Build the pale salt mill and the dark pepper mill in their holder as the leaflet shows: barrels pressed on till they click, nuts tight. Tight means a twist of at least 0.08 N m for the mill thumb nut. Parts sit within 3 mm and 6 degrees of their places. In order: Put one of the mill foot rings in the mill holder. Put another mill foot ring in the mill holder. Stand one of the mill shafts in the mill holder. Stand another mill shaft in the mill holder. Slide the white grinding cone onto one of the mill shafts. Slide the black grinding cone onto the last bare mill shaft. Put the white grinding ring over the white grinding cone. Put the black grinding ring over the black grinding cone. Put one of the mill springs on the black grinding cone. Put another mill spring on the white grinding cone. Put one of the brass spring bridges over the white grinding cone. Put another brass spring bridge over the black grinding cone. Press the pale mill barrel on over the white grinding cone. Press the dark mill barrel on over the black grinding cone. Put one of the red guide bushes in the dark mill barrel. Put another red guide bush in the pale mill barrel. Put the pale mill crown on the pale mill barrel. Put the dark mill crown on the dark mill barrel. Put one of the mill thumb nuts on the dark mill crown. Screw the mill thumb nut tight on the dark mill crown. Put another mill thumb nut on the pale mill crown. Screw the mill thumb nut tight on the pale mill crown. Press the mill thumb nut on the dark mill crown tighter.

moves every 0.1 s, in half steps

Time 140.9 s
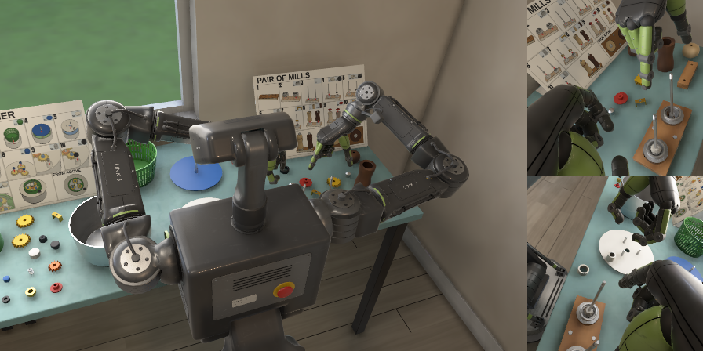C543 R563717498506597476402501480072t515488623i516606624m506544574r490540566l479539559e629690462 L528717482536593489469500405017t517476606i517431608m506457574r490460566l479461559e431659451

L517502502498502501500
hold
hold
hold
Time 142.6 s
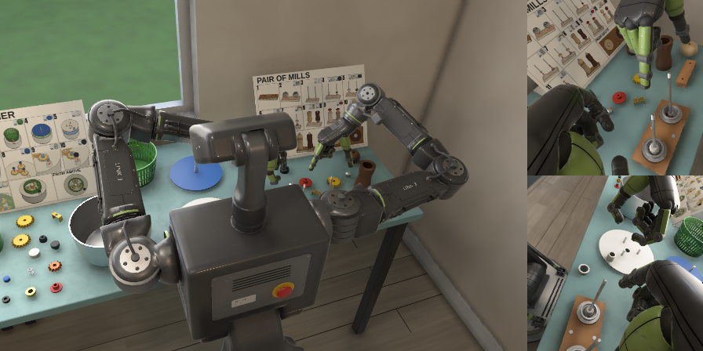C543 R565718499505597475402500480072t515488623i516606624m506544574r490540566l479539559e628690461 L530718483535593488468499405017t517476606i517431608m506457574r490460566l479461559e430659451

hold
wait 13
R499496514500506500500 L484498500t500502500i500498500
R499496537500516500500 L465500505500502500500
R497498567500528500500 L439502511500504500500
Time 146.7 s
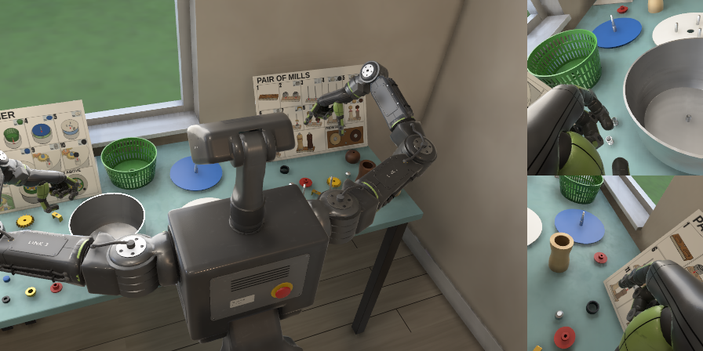C543 R563717544490597477408500540072t515488623i516606624m506544574r490540566l479539559e614690480 L380746470532592478442501418020t517478606i517429608m506457574r490460566l479461559e377696394

L416568460501508502500
L430564464
L446550472500504500500
L465536479498504501500
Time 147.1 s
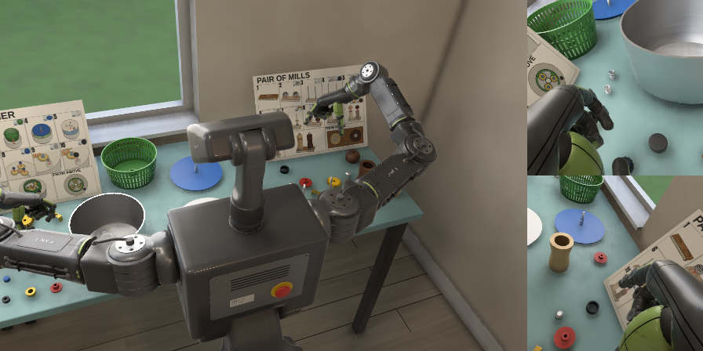C543 R563717544490597477408500540072t515488623i516606624m506544574r490540566l479539559e614690480 L365759463531592478440501420020t517478606i517429608m506457574r490460566l479461559e379702401

L483522488
L493508495
hold
hold
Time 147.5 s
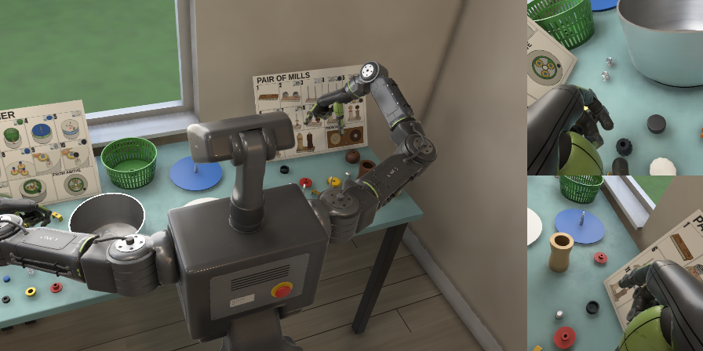C543 R563717544490597477408500540072t515488623i516606624m506544574r490540566l479539559e614690480 L361763461530592477438501421020t517478606i517429608m506457574r490460566l479461559e380704404

hold
hold
hold
hold
hold
L503498500
hold
L502498499
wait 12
L502500499
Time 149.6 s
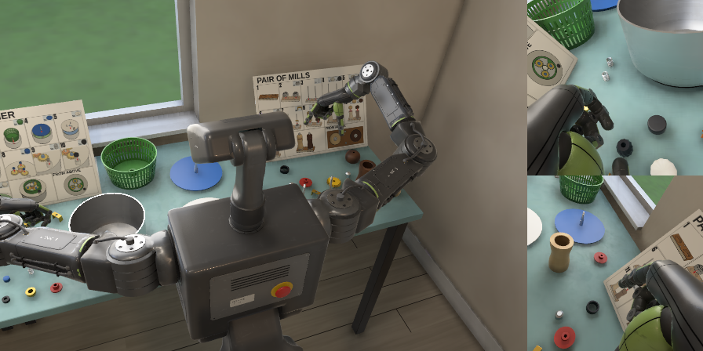C543 R563717544490597477408500540072t515488623i516606624m506544574r490540566l479539559e614690480 L361763461530592477438500421020t517478606i517429608m506457574r490460566l479461559e380704404

L511518501
L520536502t500498500i500501499
L517540499t500497500i500503499m500500499
L506532498m500499500
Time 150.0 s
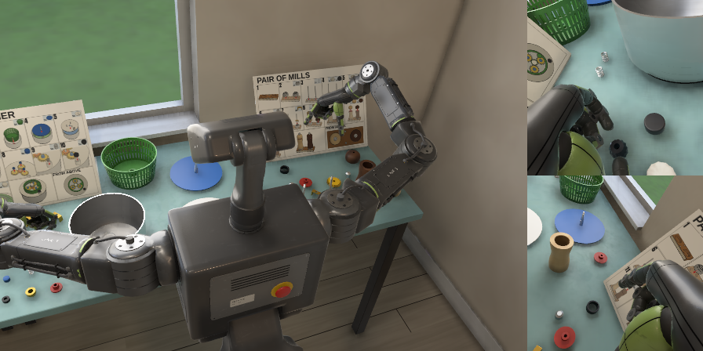C543 R563717544490597477408500540072t515488623i516606624m506544574r490540566l479539559e614690480 L364770461530592477438500421018t517476606i517430607m506457574r490460566l479461559e381707404

L502516499m500500499
Lt500501500i500500501m500500501
Lt500499500i500502500m500501500
Lt500497500i500504500m500500501
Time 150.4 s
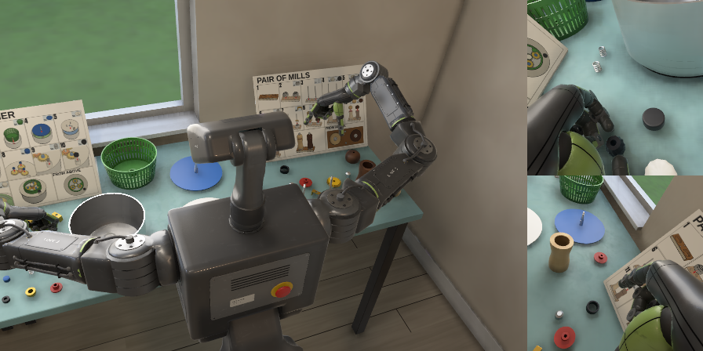C543 R563717544490597477408500540072t515488623i516606624m506544574r490540566l479539559e614690480 L364772462530592477438500421015t517475606i517432608m506457574r490460566l479461559e381708405

Lt500496500i500505500
Lt500496500i500505500
Lt500497500i500505500
Li500505500
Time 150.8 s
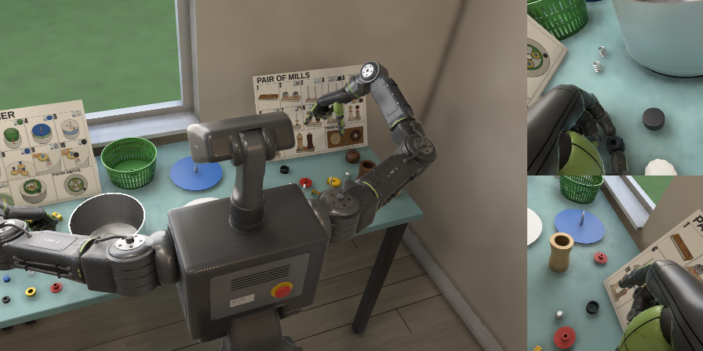C543 R563717544490597477408500540072t515488623i516606624m506544574r490540566l479539559e614690480 L364772462530592477438500421009t517471607i518438608m506456574r490460566l479461559e381708404

Lt500502500i500501500
Lt500500499i500502499m500500499
Lt501497498i501503498m500500497r500500497l500500498
Lt501495498i501505497l501500497
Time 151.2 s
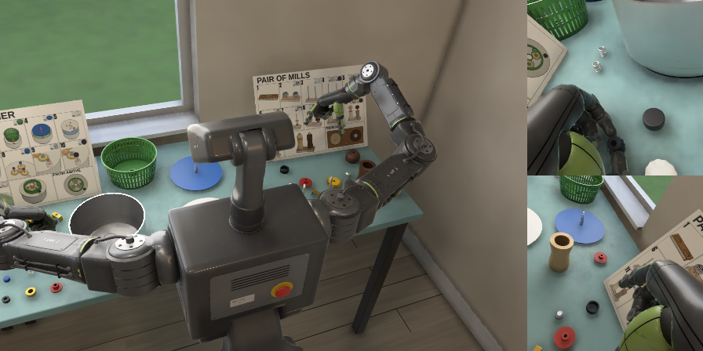C543 R563717544490597477408500540072t515488623i516606624m506544574r490540566l479539559e614690480 L364772462530592477438500421008t518471606i518438608m506456573r490460564l479461558e381708405

Lm500500497r500500497
Lt500495498i501506497m500500497r500500497l501499497
Lt499498499i501505499m500500497r500500497
Li501504499m500500497l500500498
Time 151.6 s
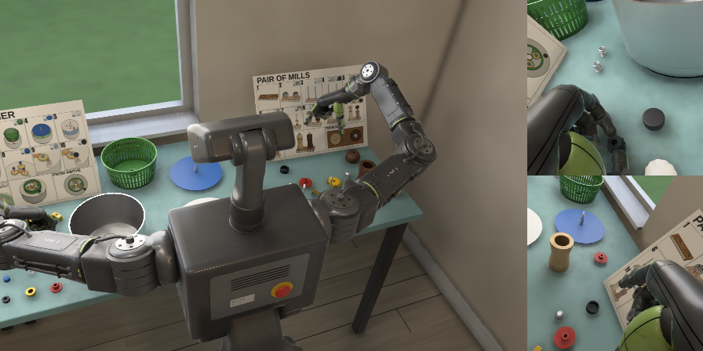C543 R563717544490597477408500540072t515488623i516606624m506544574r490540566l479539559e614690480 L364772462530592477438500421007t519470607i518438608m506456569r490460561l479460555e381708404

Lm500500497r500499498l500499498
hold
Ll500499500
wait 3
L502492499
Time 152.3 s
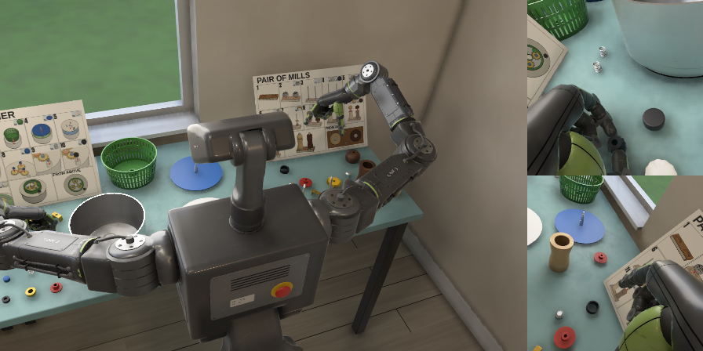C543 R563717544490597477408500540072t515488623i516606624m506544574r490540566l479539559e614690480 L364772462530592477438500421007t518470607i518438608m506456566r490459559l478459554e381708405

L502482499
L500458497
L500434497e486462483
L502410499
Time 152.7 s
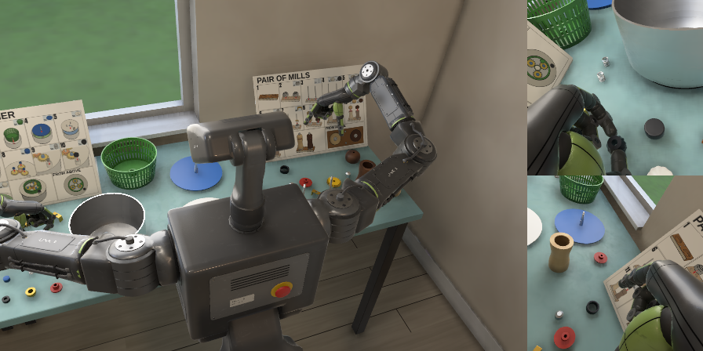C543 R563717544490597477408500540072t515488623i516606624m506544574r490540566l479539559e614690480 L364764461530592477438500421007t518470607i518438608m506456566r490459559l478459554e379703401

L502394499
L502384499
L500382500r500499500
L500390500t499498499
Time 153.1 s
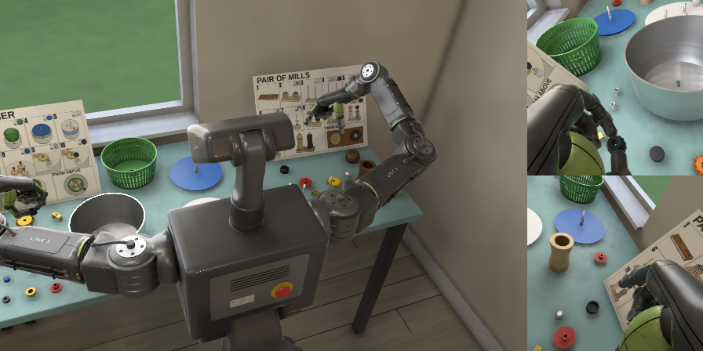C543 R563717544490597477408500540072t515488623i516606624m506544574r490540566l479539559e614690480 L364740461530593477438500421007t518470607i518438608m506456566r490459559l478459554e378694397

Re498502501 L500402497t499498498i501505497r500499499l500500499e501460504
L500426497i500505498m500499499
L502452499t499499499i500504498
L502476499m500499500l501500500
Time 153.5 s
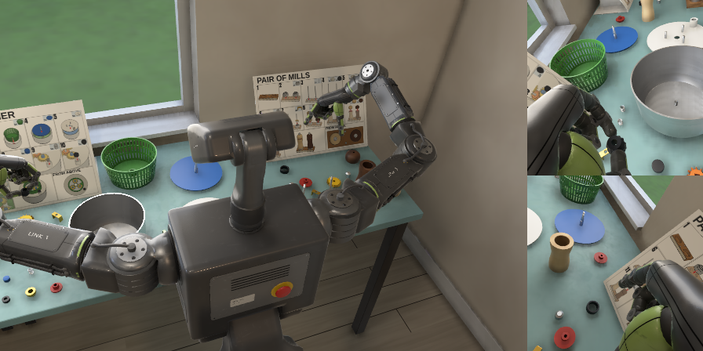C543 R563717544489597477408500540072t515488623i516606624m506544574r490540566l479539559e614690480 L364724461530593477438500421008t518470607i518438608m506456566r490458559l478459553e378687397

Lm500500501r500500501
hold
hold
hold
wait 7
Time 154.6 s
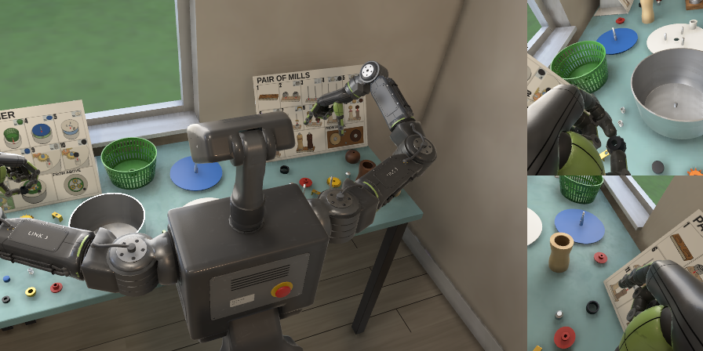C543 R563717544490597477408500540072t515488623i516606624m506544574r490540566l479539559e614690480 L364723461530592477438500421008t518470607i518438608m506456567r490458559l479459553e378687398

B500496500
B500485500
R504500499 B500470500
B500458500
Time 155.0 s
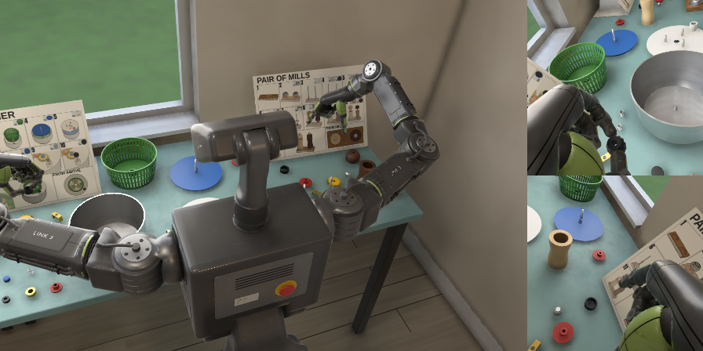C543 R568716546490597477408500540072t515488623i516606624m506544574r490540566l479539559e620691482 L368724463531592477438501421008t518470607i518438608m506456567r490458559l479459553e384687400

R515506503500502503500 B500451500
B500451500
R497496497 B500457500
B500469500
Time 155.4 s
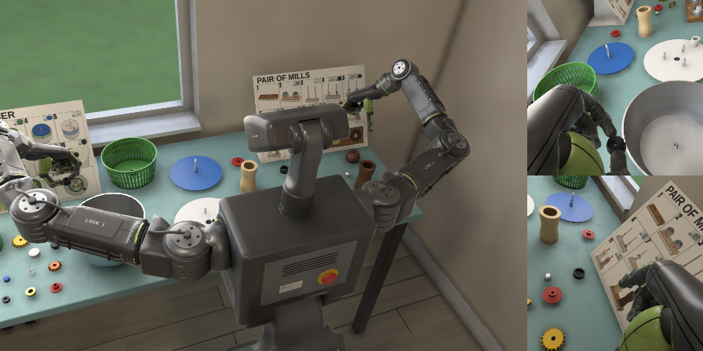C543 R590718554488597477409499541072t515488623i516606624m506544574r490540566l479539559e639691489 L391722472529593476438500421008t518470607i518438608m506456567r490458559l479459553e403687407

B500485501
hold
hold
hold
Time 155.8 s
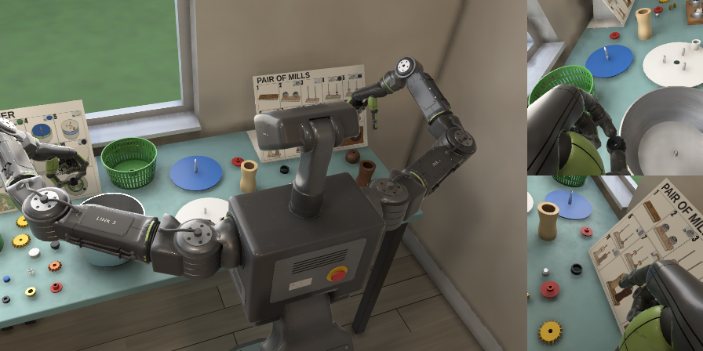C543 R591717555489597477408499540072t515488623i516606624m506544574r490540566l479539559e642690491 L392723472530592477438500421008t518470607i518438608m506456567r490458559l479459553e406687409

R508502501500500500500
hold
hold
hold
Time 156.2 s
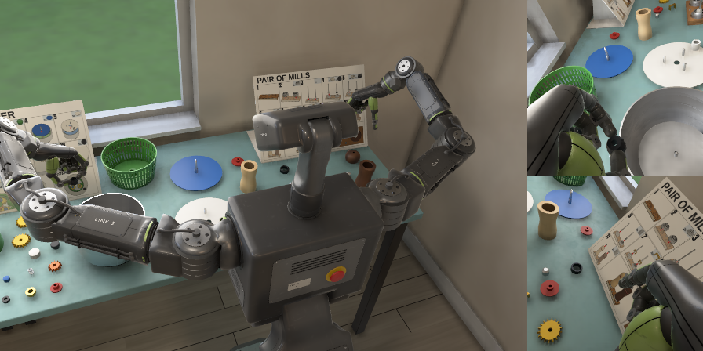C543 R592718555489597477408499540072t515488623i516606624m506544574r490540566l479539559e642691491 L393723472530593477438500421008t518470607i518438608m506456567r490458559l479459553e406687409

R497496497
hold
R500498497
hold
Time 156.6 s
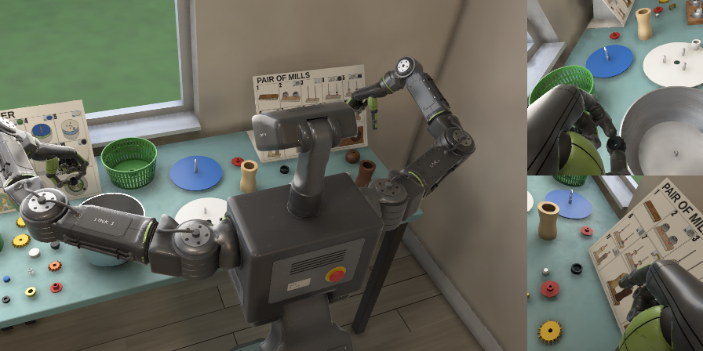C543 R591717555489597477408500540072t515488623i516606624m506544574r490540566l479539559e642691491 L392723472530592477438500421008t518470607i518438608m506456567r490458559l479459553e406687409

hold
hold
hold
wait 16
L516498500500502500500
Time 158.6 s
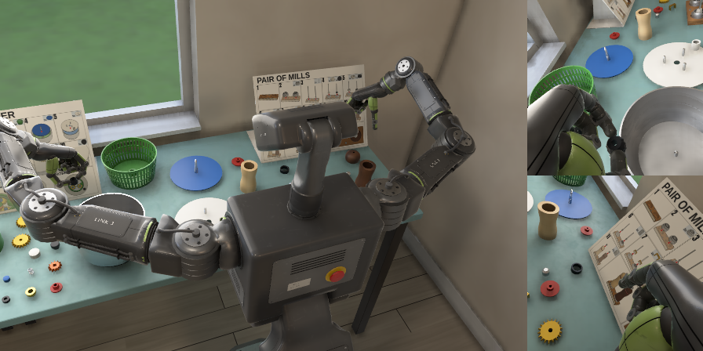C543 R592717555489597477408500540072t515488623i516606624m506544574r490540566l479539559e642691491 L393723472530592477438500421008t518470607i518438608m506456567r490458559l479459553e406687409

L532498505500504500500
L555498507500506500500
L577500510500508500500
L599500515500510500500
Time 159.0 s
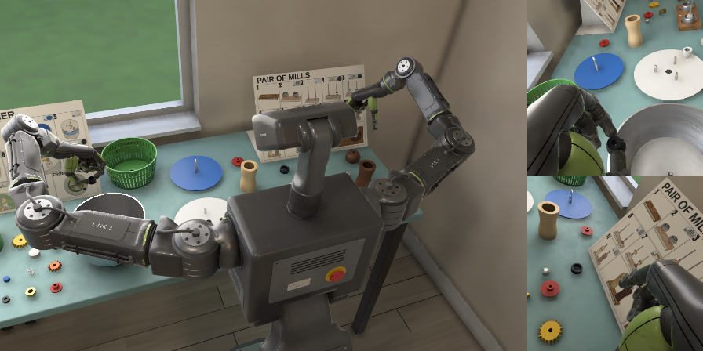C543 R592717555489597477408500540072t515488623i516606624m506544574r490540566l479539559e642691491 L407723475528592475434500425008t518470607i518438608m506456567r490458559l479459553e405688404

L613500519502512499500t499498498i501505497e498502491
L617500521502514499500t499497498i501506497m500500499r500500499e501496502
L619500520502514499500m500500498r499500498l500500499
L620500518502512499500t499496498i501507497m500500497
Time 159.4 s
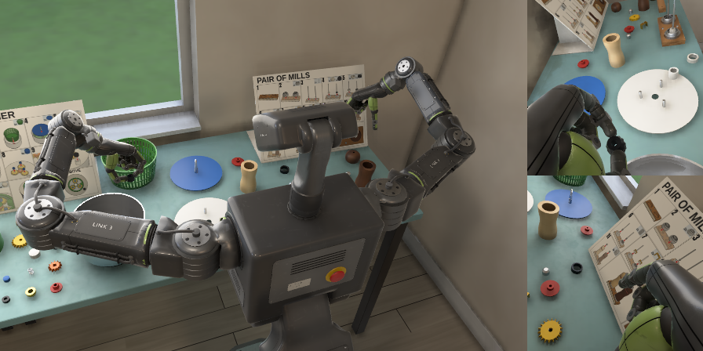C543 R592718555489597477408500540072t515488623i516606624m506544574r490540566l479539559e642691491 L432724479526593472427500432008t517470607i518438608m506456565r490458558l479459553e405688404

L622500520500512500500t499495497r500499498l500499498
L620500521500514500500i501508496r500499498e509496546
L619500520502514499500t499496497i501507496m500499499e512494550
L619500520502512499500e517494559
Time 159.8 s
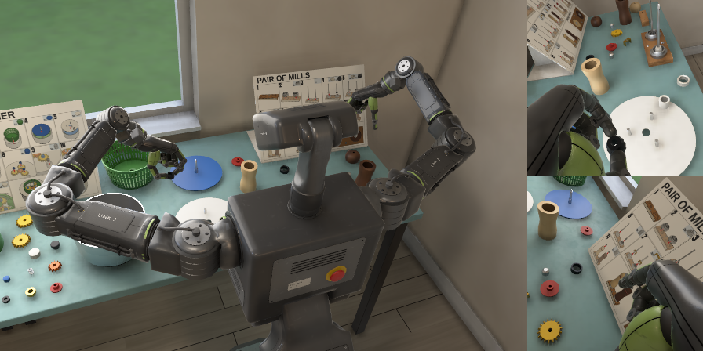C543 R592718555489597477408500540072t515488623i516606624m506544574r490540566l479539559e642690491 L458724484522593469420499440008t517470607i518438608m506455563r490457556l478458551e407688413

L619500520502512499500t499495497e522494565
L620500518502514499500
L618500518500514497500
L618500518502512499500
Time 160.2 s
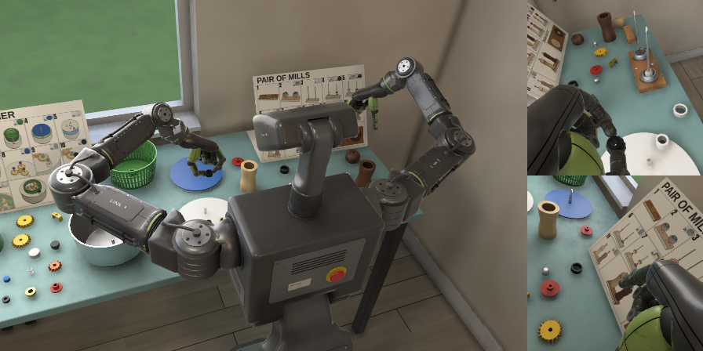C543 R592718555489597477408499540072t515488623i516606624m506544574r490540566l479539559e642691491 L484725489519592467414500449008t517470607i518438608m506455563r490457556l478458551e413687429

L618500518500512500500t499496498i501507497e550488581
L618500518500512500500t499496497e559486583
L618500518502512499500i502508496e564496579
L618500518502514499500t500495497e573498577
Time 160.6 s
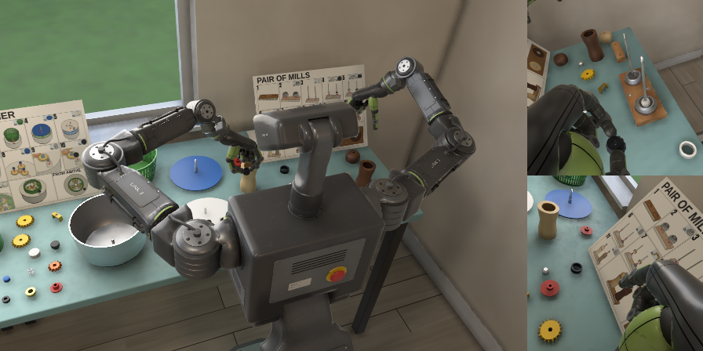C543 R592717555489597477408499540072t515488623i516606624m506544574r490540566l479539559e642691491 L510725494516592465409499458008t517469607i518438609m506455563r490457556l478458551e425685447

L616500519502514499500e580498574
L618500518502512499500e589498569
L618498518502512499500e597496563
L616500517502512499500e606500558
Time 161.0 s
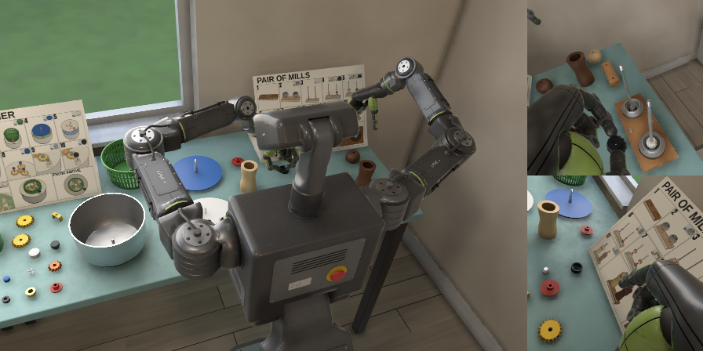C543 R592718555489597477408500540072t515488623i516606624m506544574r490540566l479539559e642691491 L536726499512592463406499467008t517469607i519438609m506455563r490457556l478458551e444684462

L616498517502512499500
L613500516502514499500
L609502514502512499500
L593502510502510499500e606506520
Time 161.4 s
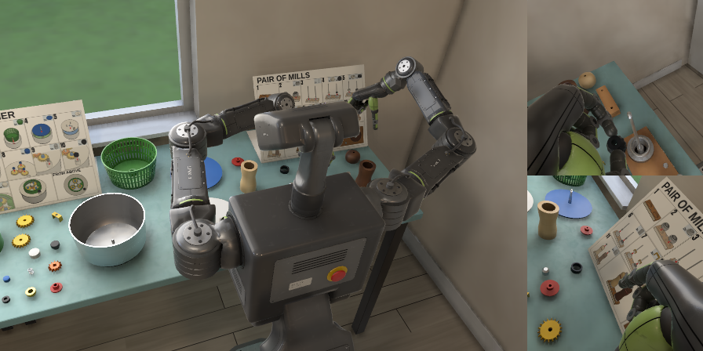C543 R592718555489597477408499540072t515488623i516606624m506544574r490540566l479539559e642691491 L560726503509592462403500476008t517469607i519438609m506455563r490457556l478458551e469686472

L571502505503508500500e584498509
L544500500503504500500
L523500497502502499500t500497498i501507496
L507500497t499499499i500505497
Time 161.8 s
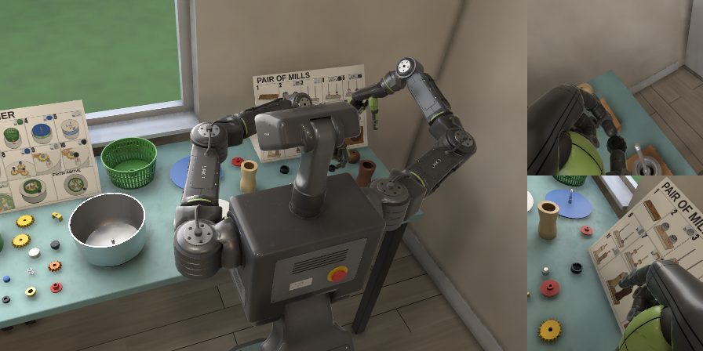C543 R592718555489597477408499540072t515488623i516606624m506544574r490540566l479539559e642691491 L569727504507592462402500480008t517469607i519438608m506455563r490457556l478458551e481686473

Lm500501501r500500501l500501501
Lm500501502r500501502l500501502
Lm500501503
hold
